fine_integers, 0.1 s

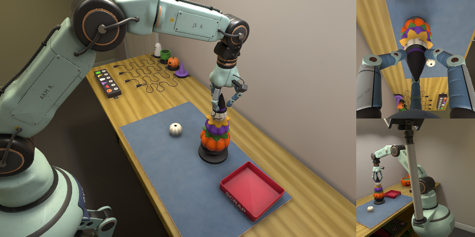R 587 -77 275, 0 0 -100, -82 57 0, 39, tips 0 -28 146, 24 14 147, -24 14 147. Base. Camera 147 -530 746, 38 65 -66, 86 -51 -1
58716,-7718,27479,-14544,27834,-80,3905,0,-2752,14567,2375,1367,14679,-2375,1417,14659,0,0,0

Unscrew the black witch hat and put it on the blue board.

58714,-7714,27479,-7748,30447,-82,4163,0,-2791,14562,2545,1452,14678,-2532,1491,14654,-4,1,0
